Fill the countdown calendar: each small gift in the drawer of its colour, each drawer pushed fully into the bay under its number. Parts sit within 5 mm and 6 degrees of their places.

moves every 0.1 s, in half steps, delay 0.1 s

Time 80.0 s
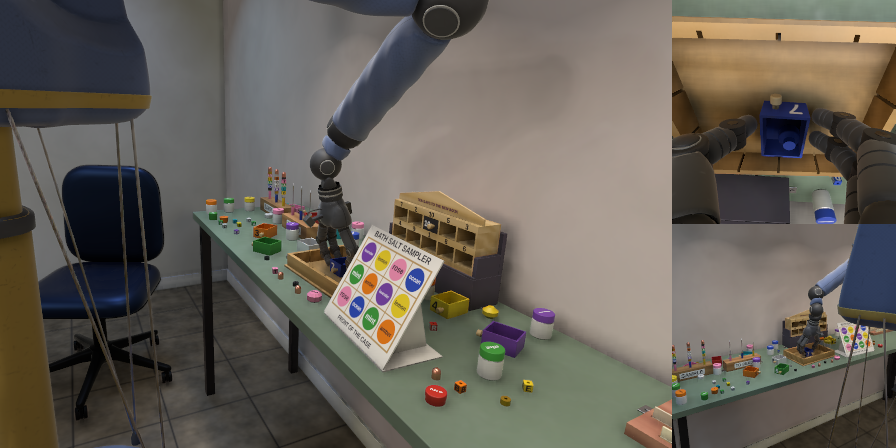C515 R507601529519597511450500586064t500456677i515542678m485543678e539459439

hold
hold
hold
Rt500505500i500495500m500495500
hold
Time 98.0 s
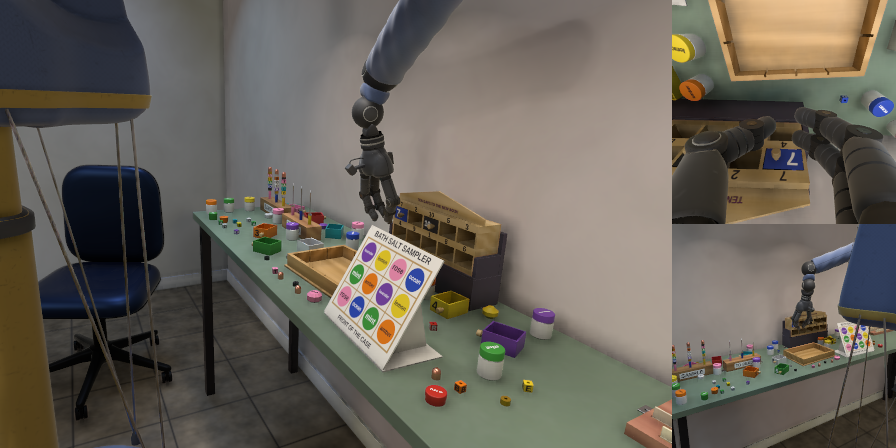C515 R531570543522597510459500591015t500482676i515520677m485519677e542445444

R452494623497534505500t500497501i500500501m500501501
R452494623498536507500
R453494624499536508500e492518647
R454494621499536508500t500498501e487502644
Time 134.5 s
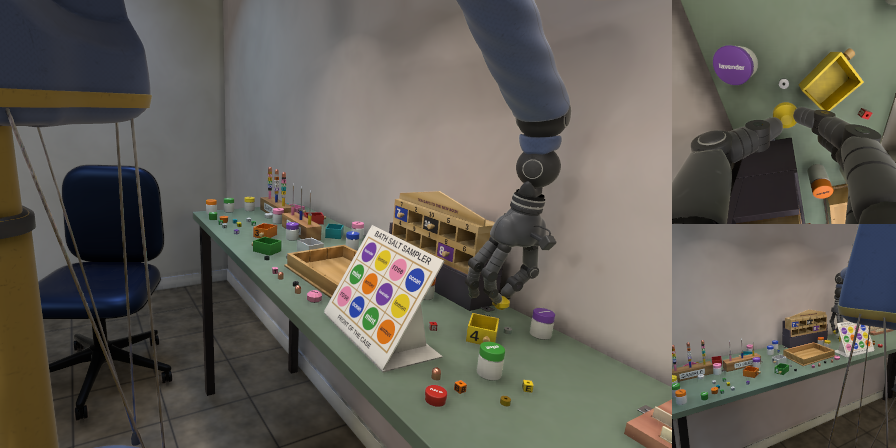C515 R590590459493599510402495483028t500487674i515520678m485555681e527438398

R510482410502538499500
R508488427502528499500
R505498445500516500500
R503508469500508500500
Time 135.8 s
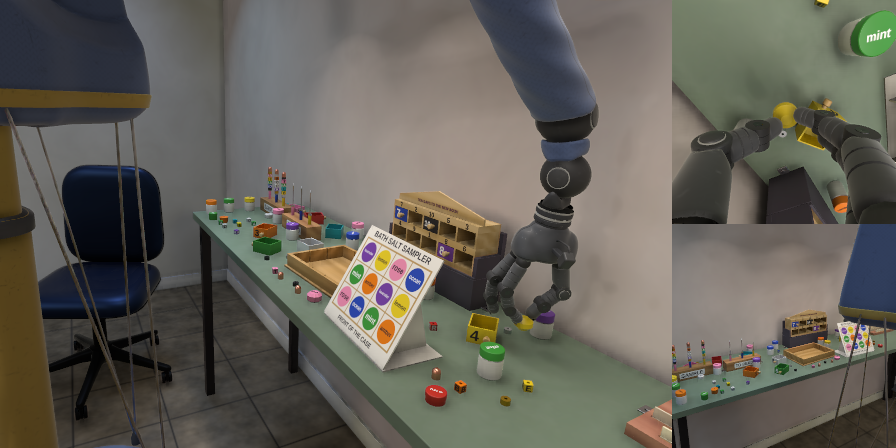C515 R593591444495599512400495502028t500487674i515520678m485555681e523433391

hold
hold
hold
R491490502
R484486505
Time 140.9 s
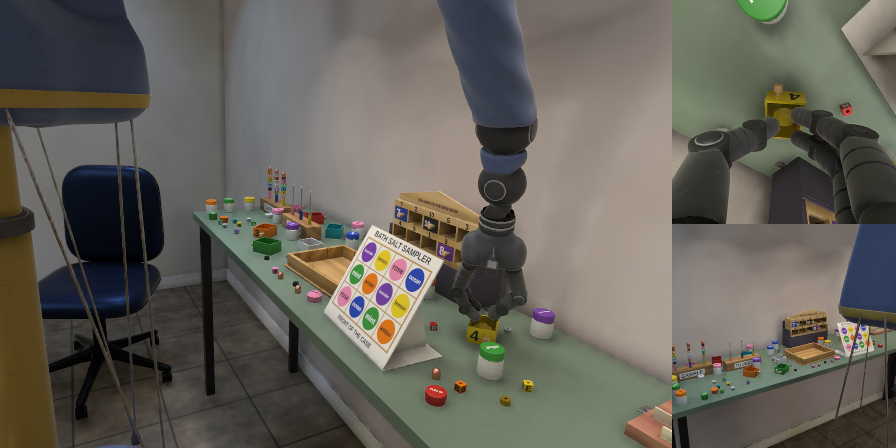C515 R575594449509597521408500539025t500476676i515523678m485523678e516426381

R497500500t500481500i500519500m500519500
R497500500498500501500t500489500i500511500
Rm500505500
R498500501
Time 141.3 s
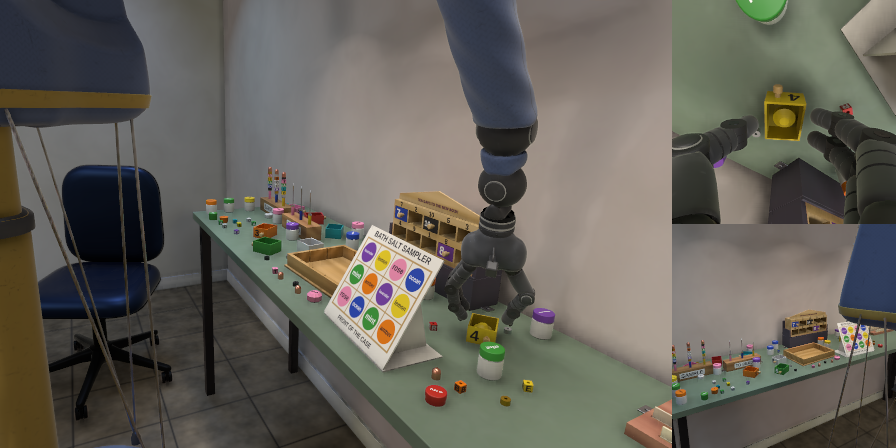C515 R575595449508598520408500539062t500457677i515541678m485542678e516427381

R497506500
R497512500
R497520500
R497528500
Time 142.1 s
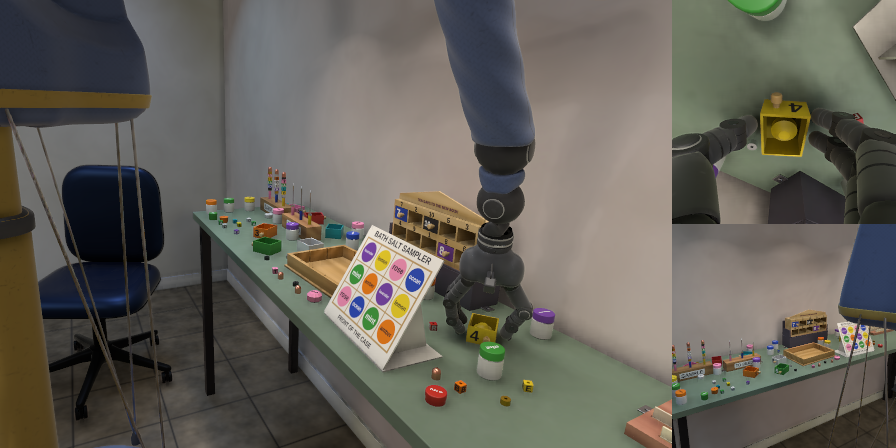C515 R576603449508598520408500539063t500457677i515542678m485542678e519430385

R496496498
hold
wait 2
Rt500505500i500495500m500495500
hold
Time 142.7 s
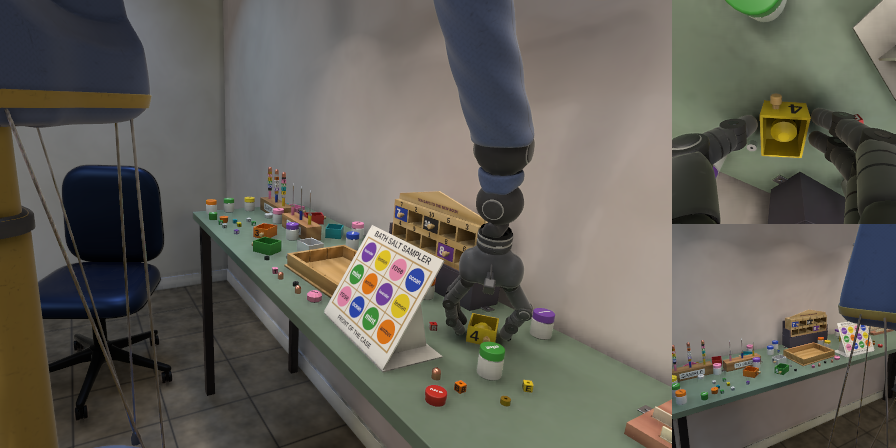C515 R575603449508598520408500539062t500457677i515541678m485542678e519430385

Rt500505500i500495500m500495500
Rt500505500i500495500m500495500
Rt500505500i500495500m500495500
Rt500501500i500499500m500495500
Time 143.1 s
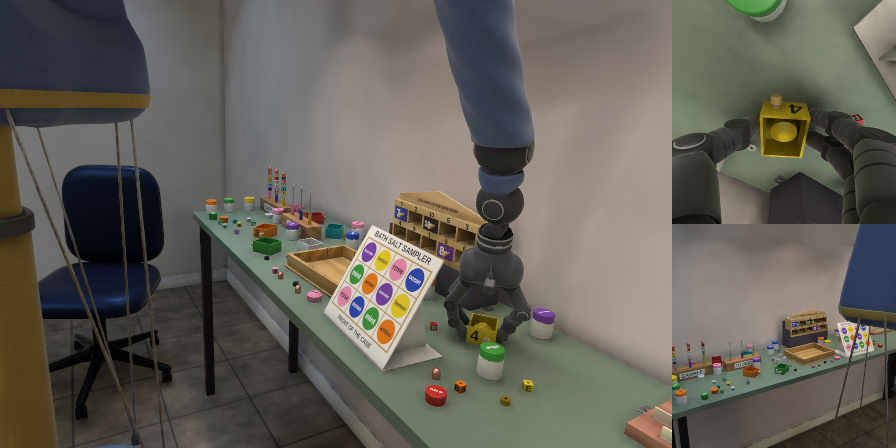C515 R575603449508598520408500539051t500463677i515536678m485536678e519430385

Rt500504499i500497499m500498499
Rt500509497i500493498m500494498
Rt500515496i500490497m500490497
Ri500489498
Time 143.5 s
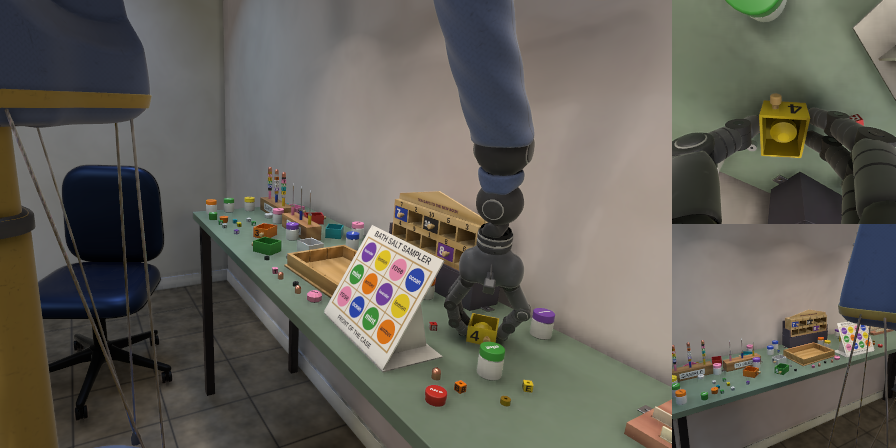C515 R575603449508598520408500539049t500464676i515535678m485535678e519430385

Rt500514497m500489498
hold
hold
R497492500
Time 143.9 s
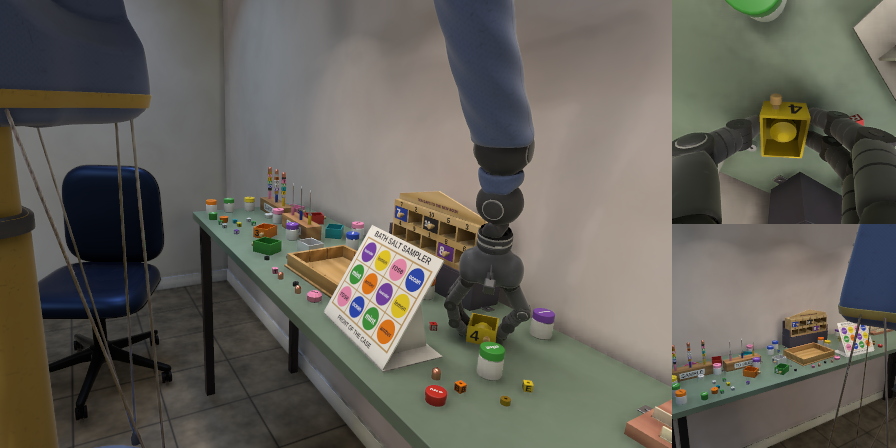C515 R575603449508598520408500539048t500464676i515535678m485535678e519430385

R498486501
R495478504
R494470505
R490462510
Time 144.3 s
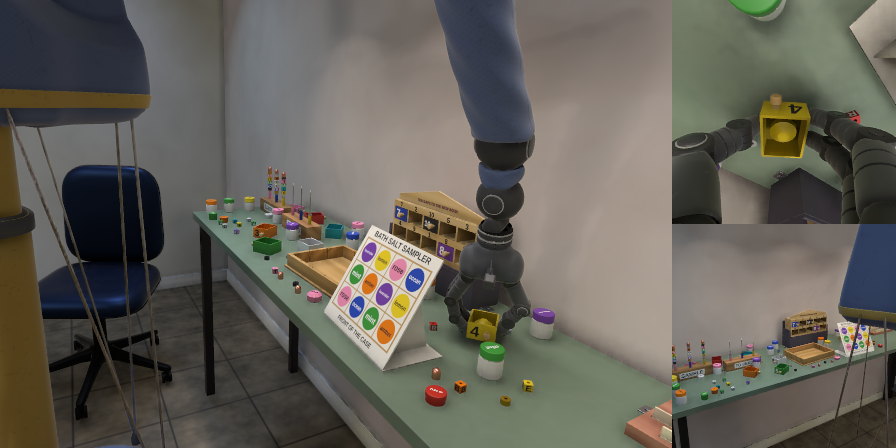C515 R575599449508598520408500539048t500464676i515535678m485535678e518428384

R487456518503500500500
R484452525503502500500
R481448531503504500500
R479448535503506500500
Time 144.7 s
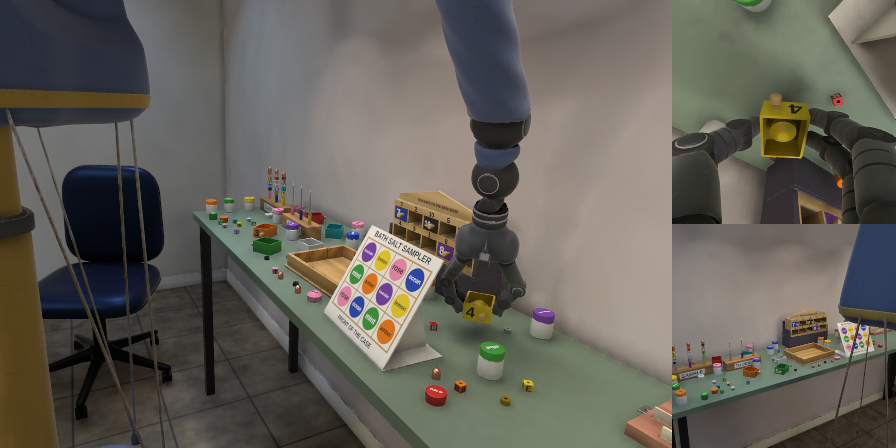C515 R572590455509597522408499540048t500464676i515535678m485535678e515424380

R479448535503508500500
R476452537500510500500
R476452540500510500500
R474456541500512500500
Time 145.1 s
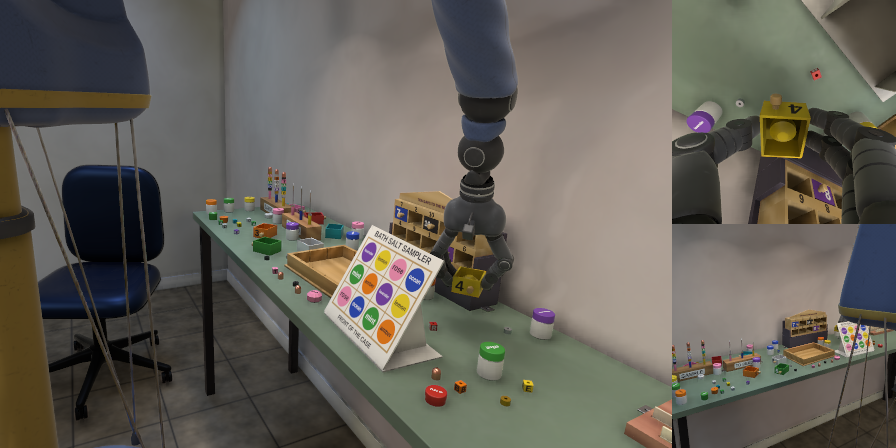C515 R568580462511597522411499546048t500464676i515535678m485535678e513422377

R474458541501514502500e498506497
R472464545501514502500
R472468548500514500500
R466474550500514500500
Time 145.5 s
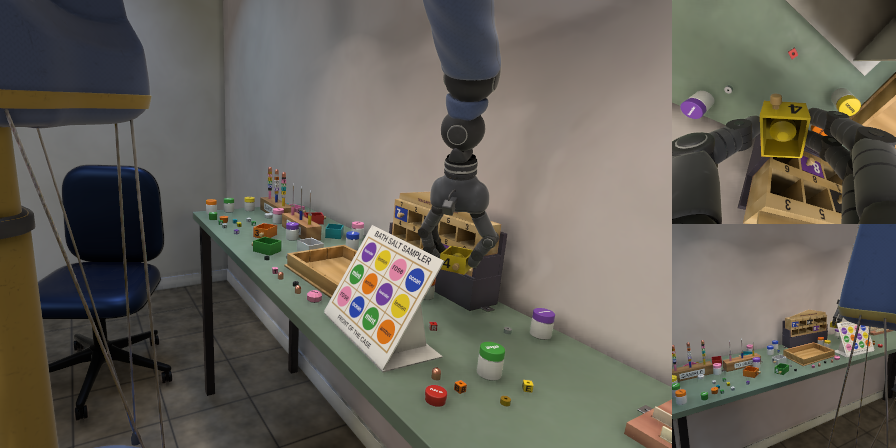C515 R563572472513597521417499556048t500464676i515535678m485535678e512422377

R467478555500514500500
R467488555500514500500
R467494555501514502500
R467500555503512500500
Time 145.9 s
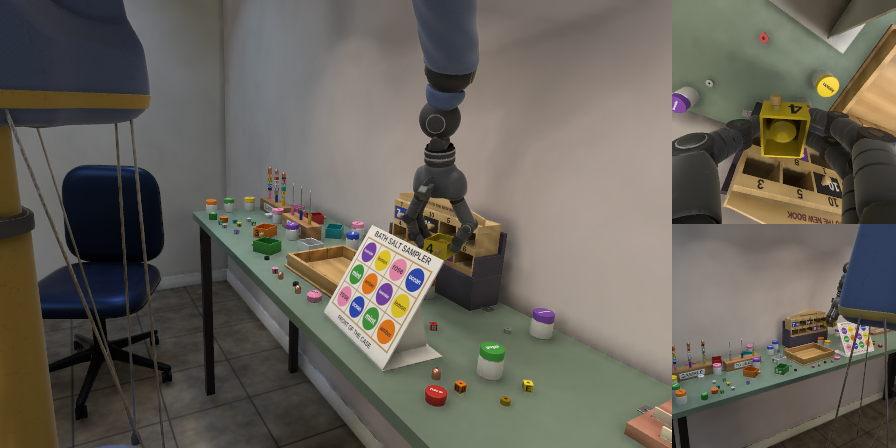C515 R555570485515597520424498565048t500464676i515535678m485535678e516425381

R467504552502512499500
R466510553500514500500
R466512553500514500500
R468514553500514500500
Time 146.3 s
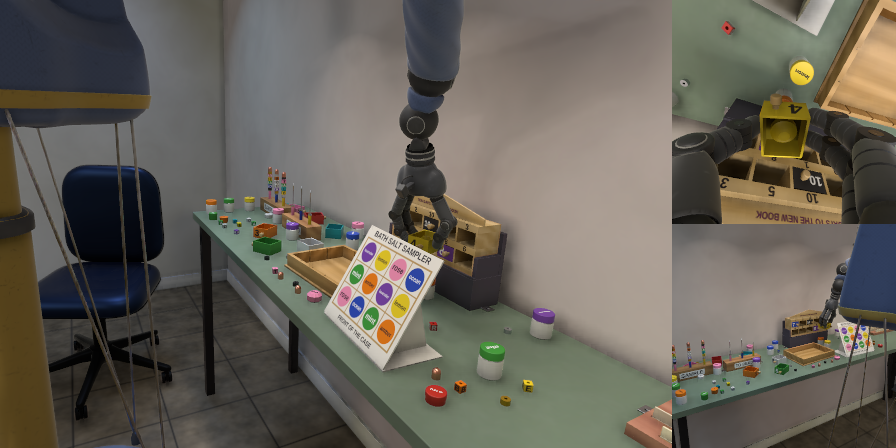C515 R550573495517597519430498571048t500464676i515535678m485535678e521430388

R467512552500514500500
R466512553500514500500
R466510553502514499500
R467510552502514499500
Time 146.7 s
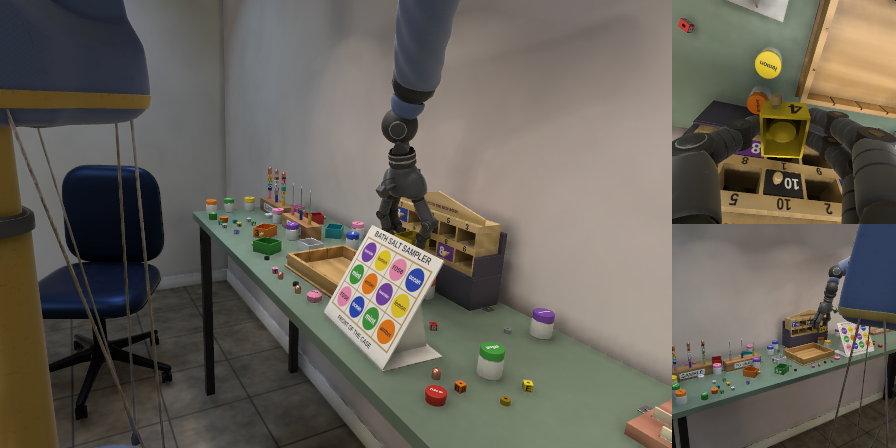C515 R543576508519597517439498579048t500464676i515535678m485535678e527437397

R467510552500514500500e527524553
R467508555500512500500e525526557
R468504559500512497500
R464506554499510498500
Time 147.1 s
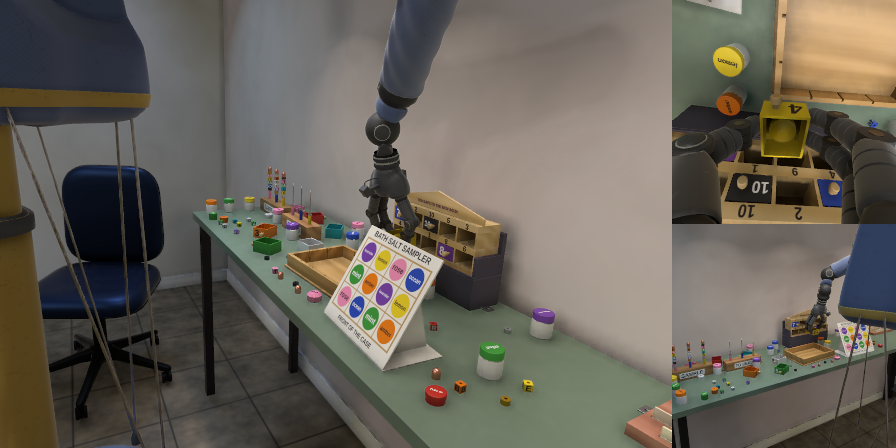C515 R537578518521596516446498584048t500464676i515535678m485535678e532443409

R467504555500510500500
R473502552500508500500
R477502549
R484500544500502500500
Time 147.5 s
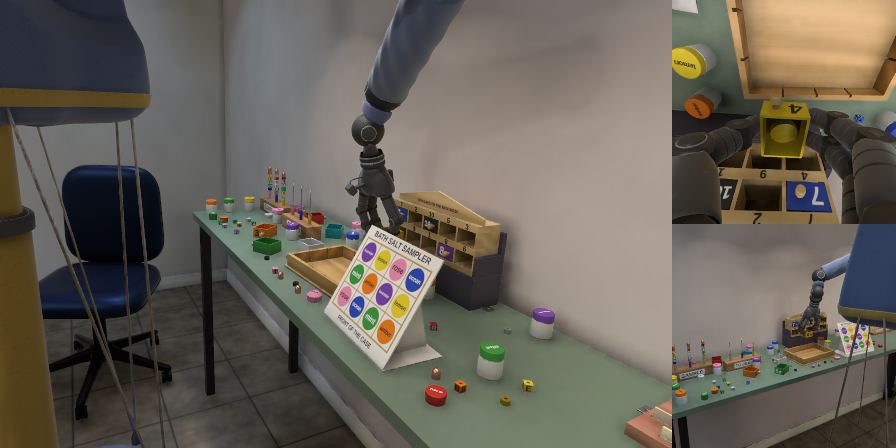C515 R531580530522596515450498587048t500464676i515535678m485535678e536449421

R492500537498502501500
R502498532
R507498525498500501500
R508496517498500501500
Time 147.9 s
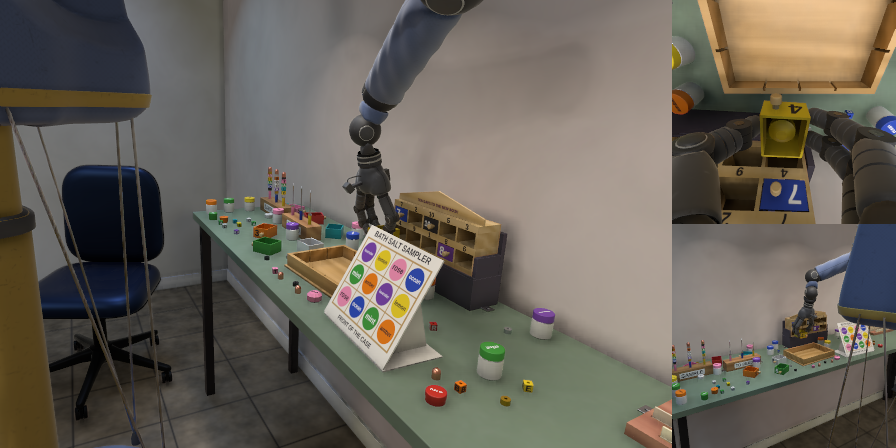C515 R532580537521597513451498587048t500464676i515535678m485535678e537452428

R507496509e504494512
Re502494506
hold
hold
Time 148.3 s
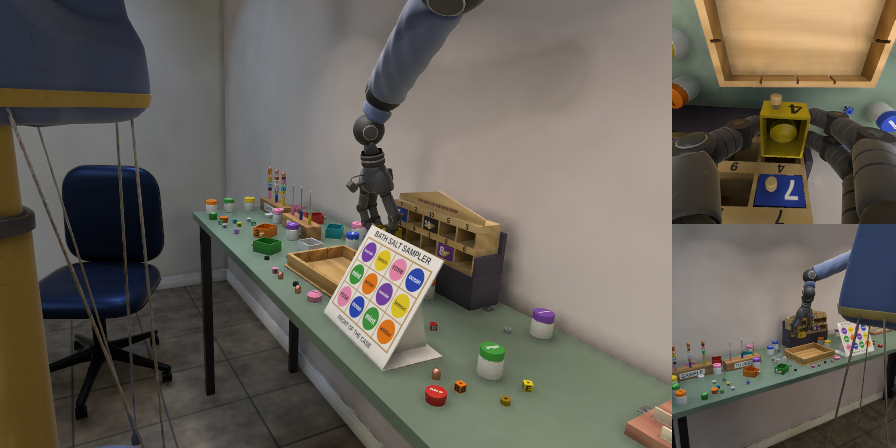C515 R533580538521597513451499587048t500464676i515535678m485535678e538451430

hold
hold
hold
hold
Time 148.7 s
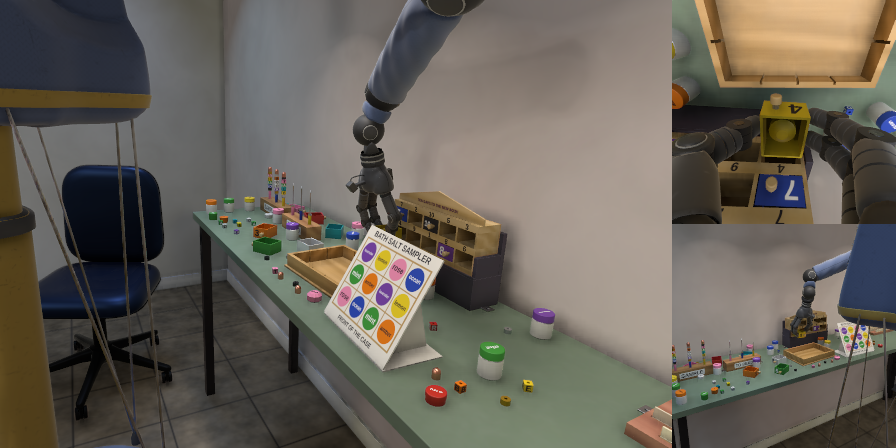C515 R533580537521597513451499587048t500464676i515535678m485535678e538451430

R496498498
hold
hold
hold
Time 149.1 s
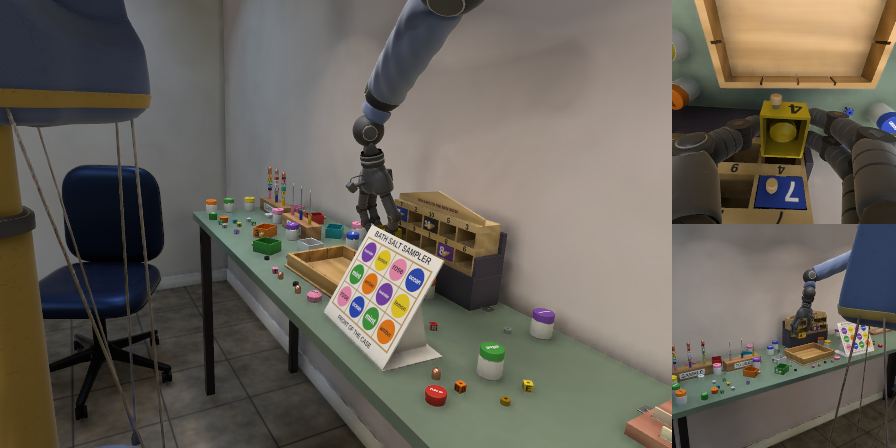C515 R533581537521597513451499587048t500464676i515535678m485535678e538451430

hold
hold
hold
hold
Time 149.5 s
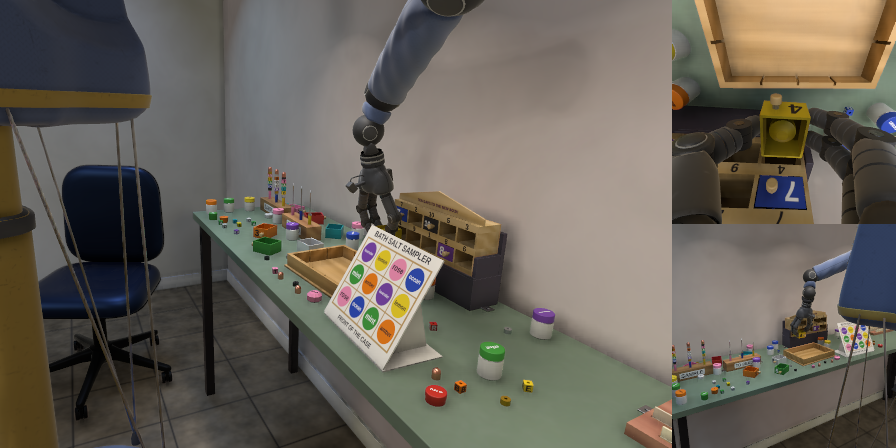C515 R533581537521597513451499587048t500464676i515535678m485535678e538451430

hold
hold
hold
R497496500
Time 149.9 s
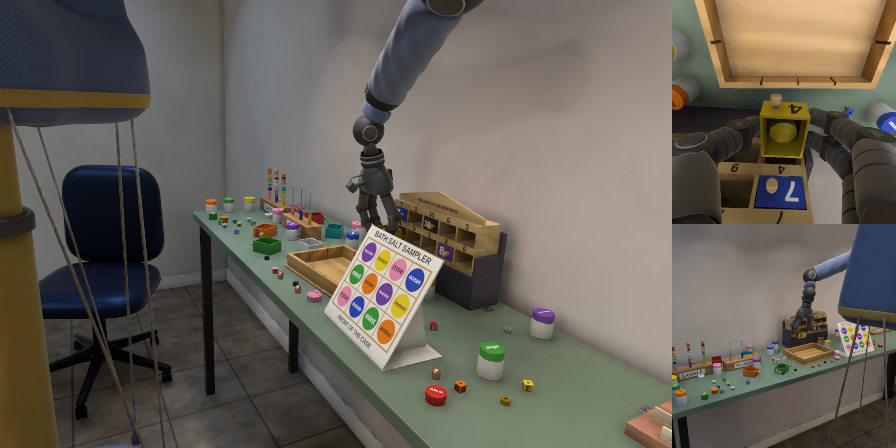C515 R533581537521597513451499587048t500464676i515535678m485535678e538451430

hold
hold
hold
hold
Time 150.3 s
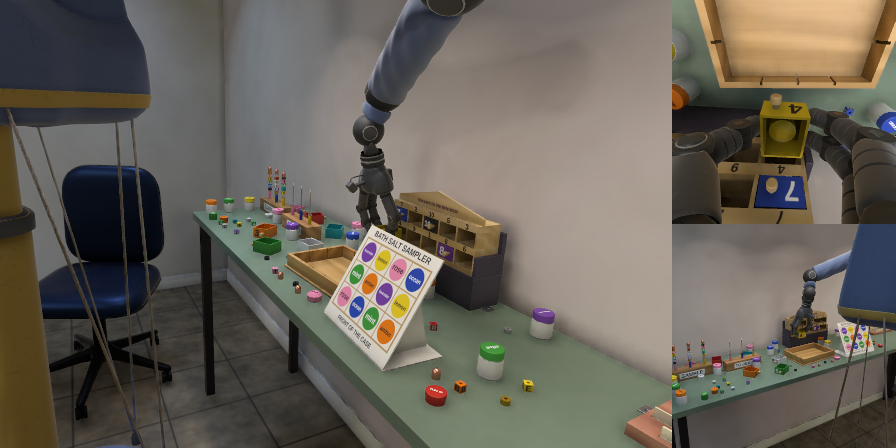C515 R533581537521597513451499587048t500464676i515535678m485535678e538451430

hold
hold
hold
hold
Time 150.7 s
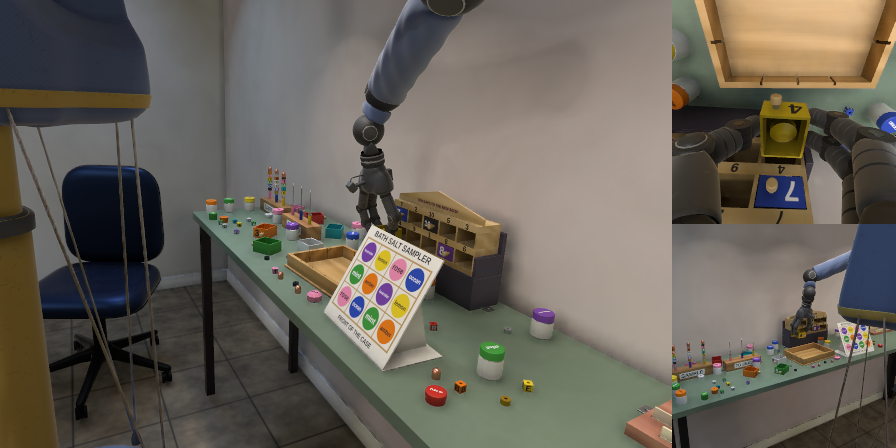C515 R533581537521597513451499587048t500464676i515535678m485535678e538451430

hold
hold
hold
hold
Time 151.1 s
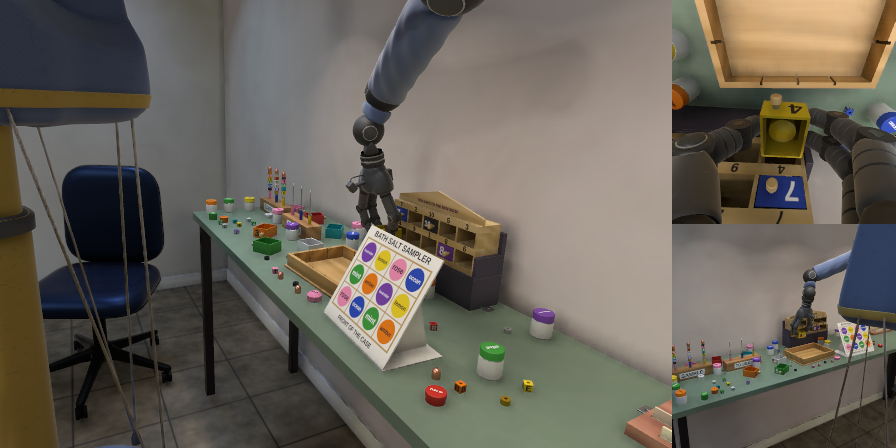C515 R533581537521597513451499587048t500464676i515535678m485535678e538451430

hold
hold
hold
hold
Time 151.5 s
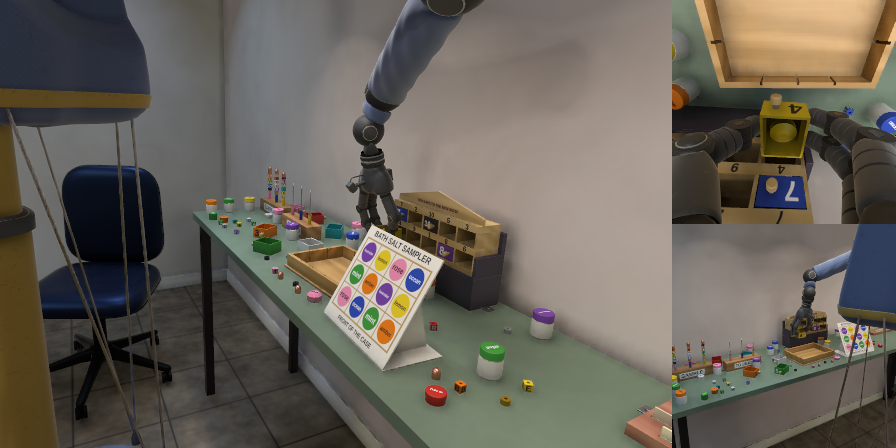C515 R533581537521597513451499587048t500464676i515535678m485535678e538451430

hold
hold
hold
hold
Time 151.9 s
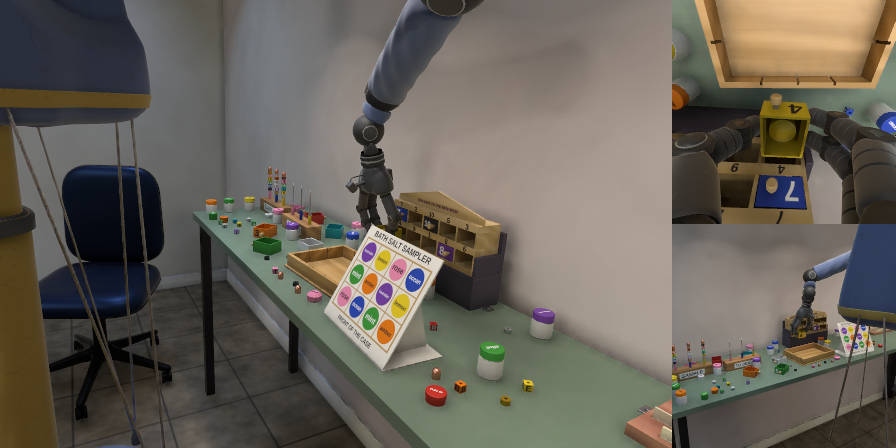C515 R533581537521597513451499587048t500464676i515535678m485535678e538451430

hold
hold
hold
hold
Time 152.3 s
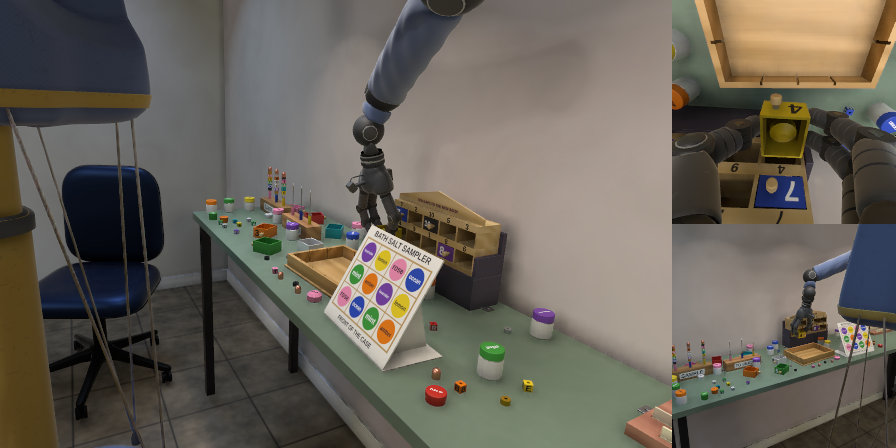C515 R533581537521597513451499587048t500464676i515535678m485535678e538451430

hold
hold
hold
R498496501
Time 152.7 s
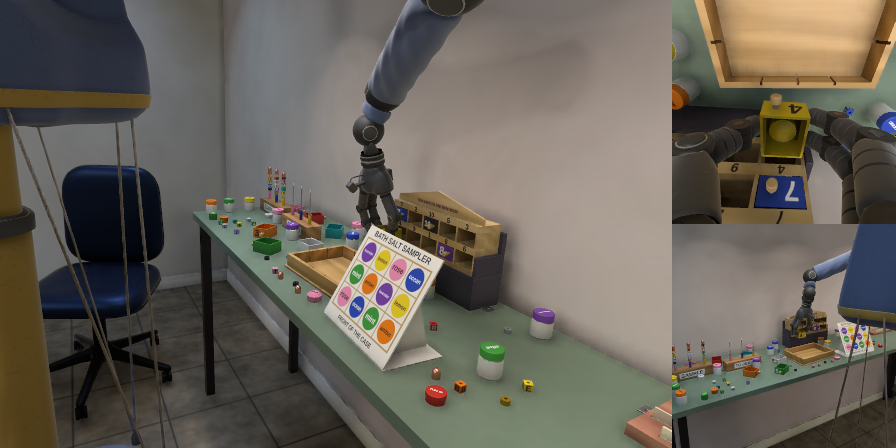C515 R533581537521597513451499587048t500464676i515535678m485535678e538451430

R502496503
R507496505498500501500
R507496505
R507496505
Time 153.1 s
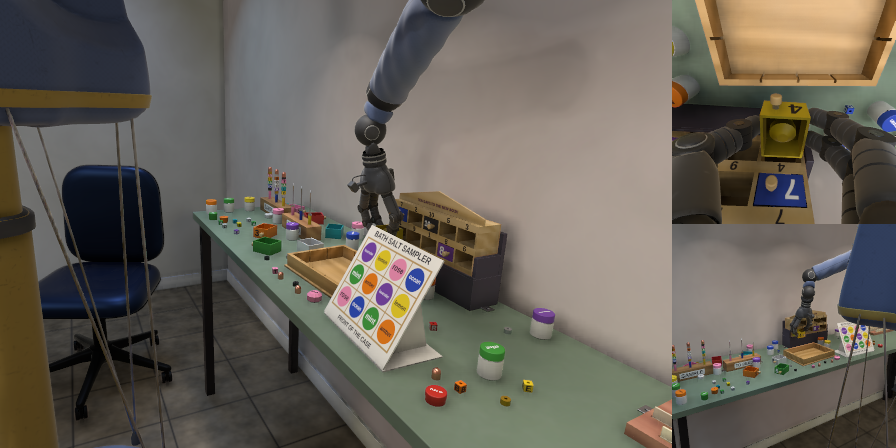C515 R535581538520597512451499587048t500464676i515535678m485535678e538452431

R507496505
R505496503
R505496503
R507496505
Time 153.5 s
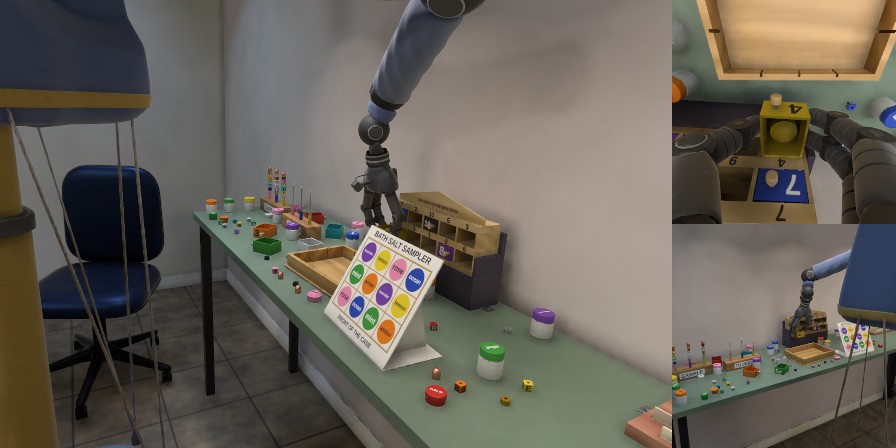C515 R536580539520597512451499587048t500464676i515535678m485535678e538452432

R507496505
R507496505
R507496505
hold
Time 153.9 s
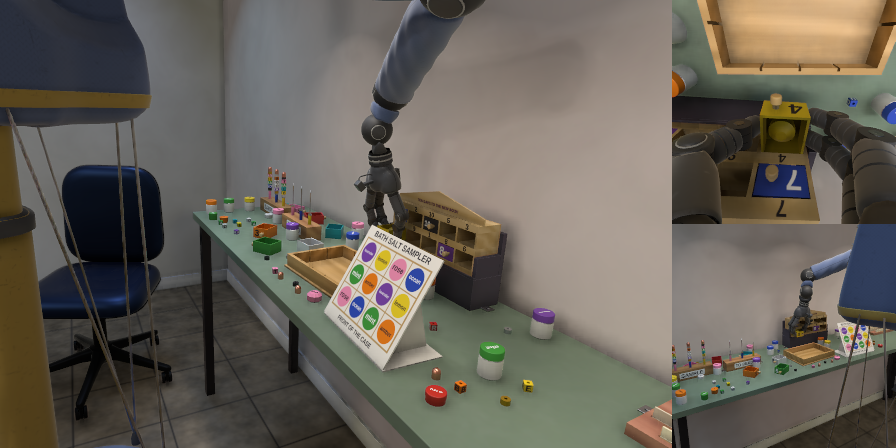C515 R538580540520597512451499587048t500464676i515535678m485535678e539452432

hold
R497496500
hold
hold
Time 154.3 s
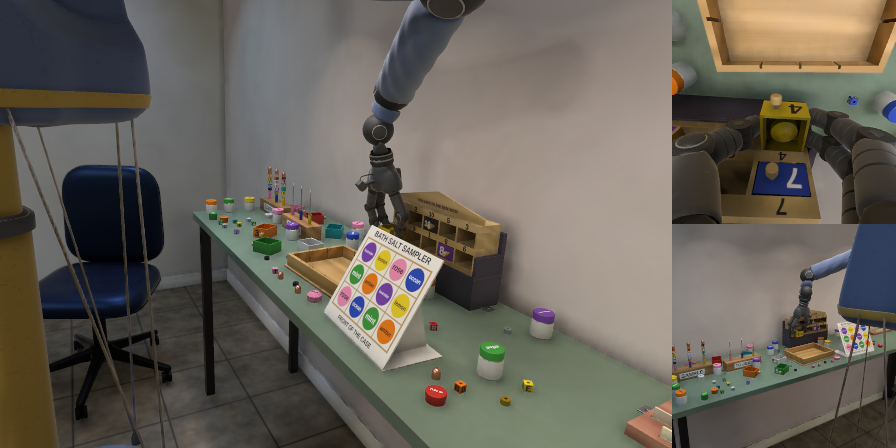C515 R539580540520597512451499587048t500464676i515535678m485535678e539452432

Rt500507499i500494499m500495499
Rt500501500i500499500m500499500
Rt500499500i500502500m500502500
Rt500498500i500503500m500503500
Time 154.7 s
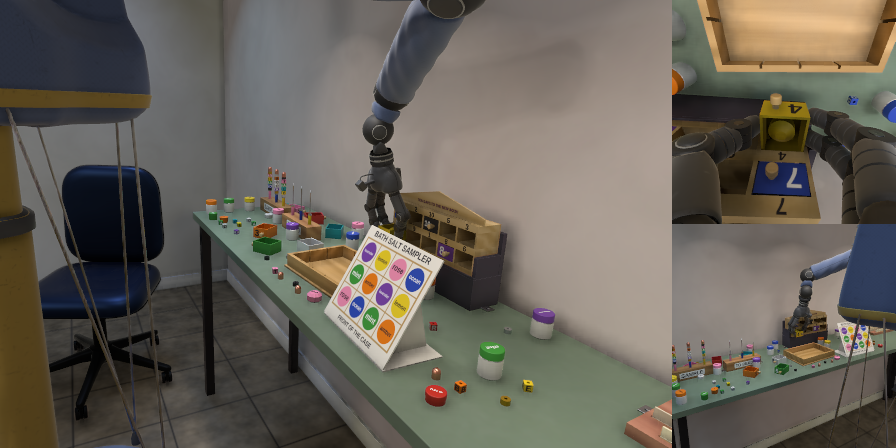C515 R539580541520597512451499587052t500462677i515537678m485537678e539452432

R497498500t500497500i500504500m500504500
Rt500497500
hold
R497496500
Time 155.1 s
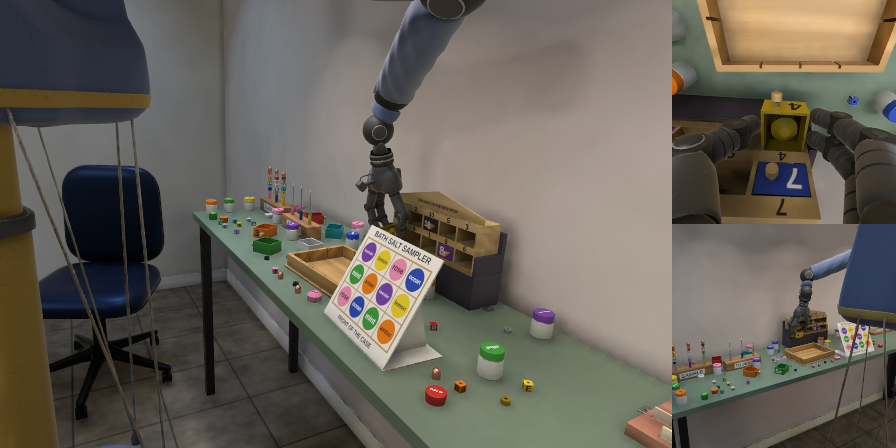C515 R539581541520597512451499587057t500460677i515540678m485539678e539452432

R492494496t500499500
R480492491
R461492480
R441496468
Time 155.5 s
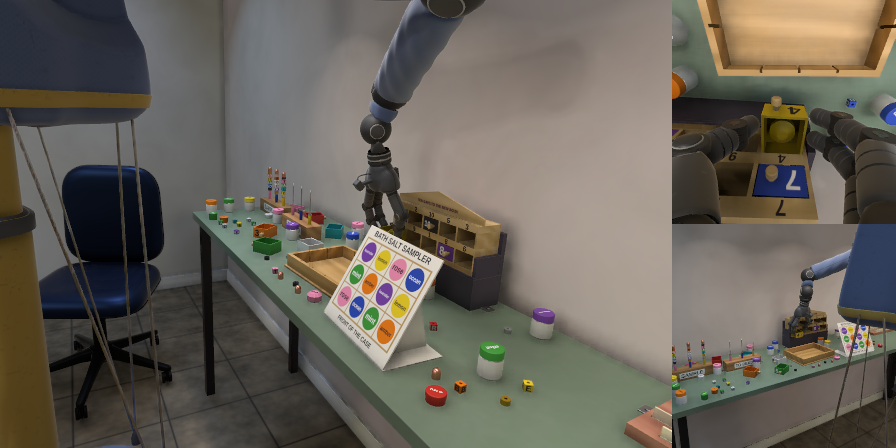C515 R535580539520597512451499587058t500459677i515540678m485540678e538452431

R437498463500500497500
R448502467
R471506464
R497508454500500497500
